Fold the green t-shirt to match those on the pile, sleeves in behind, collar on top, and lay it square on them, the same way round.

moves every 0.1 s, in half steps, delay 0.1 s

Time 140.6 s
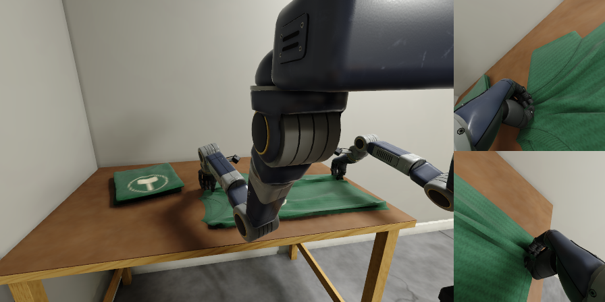C517 R627608488500600502482498598000t516544620i520559624m504559623r487559622l472561609e655572388 L480608461500600502518502402000t517456620i520440624m504440624r487440622l472439609e516579367

Ri500485495 Lt502484493m500507498
Rt502516493m501495499r500498500l500498500 Li499514495m500507498r500503500l500502500
Rt502517492i499484494m501494499r500498500l500498500 Lt501483492i499515495m500508497l500502500
Rt501518492i499483494r500497500l500497500 Li499516494r500503500l500502500
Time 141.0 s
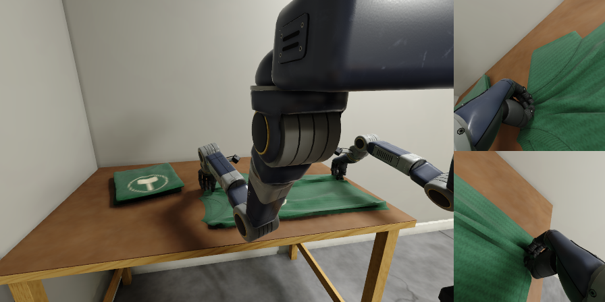C517 R627608488500600502482498598000t517545620i521559625m505556624r487555622l472557609e655572388 L480608461499600502518502402000t517455620i521441625m504443624r487444622l472443609e516579367

Rt501519491m500494498 Lt501482491i499517494m501508497l500502500
Ri499482493m500493497r500497500l500498500 Lm501508497l500502500
Rt501520490i499481493l500498500 Lr500502499
Lt502480491m500509497l500502500
Li499517493
Rt501521489m500493497r500499500l500499500 Lm500509496r501502500
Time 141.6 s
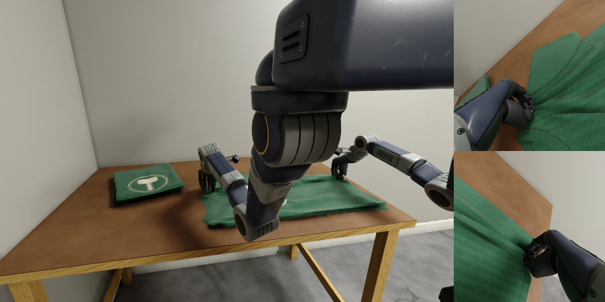C517 R627607488500600503482498598000t518545621i524557626m504554624r487552622l472554609e655572388 L480607461499600502518502402000t517455621i520441625m504444625r487447621l472446609e516579367

Lt502479490i499519493m500510496l501501500
Ri496482492r500499500 Li500519493r500502500
Ri496481492l501499500 Lt502479489r500502500l500501500
Rr500499500 Lt503478489i501520492m501510495r500502500l500502500
hold
Rt502522489m501494498 Li498520492
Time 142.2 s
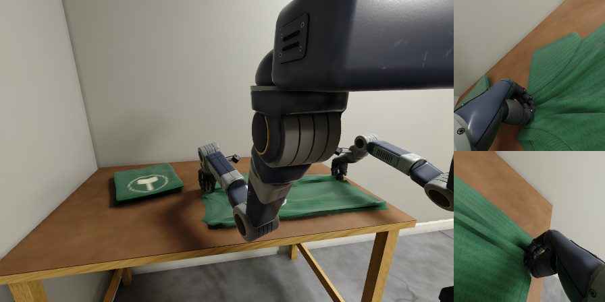C517 R627607488500600503482498598000t517545621i522557626m503553623r487550622l473552609e655572388 L480607461499600502518502402000t518455621i523442626m504445625r487449622l472448609e516579367

Lt501477488r500502500
hold
Ri497480492m501493497r500499500l500499500 Lm501510496
Rt502522489
R500502497 L499502498
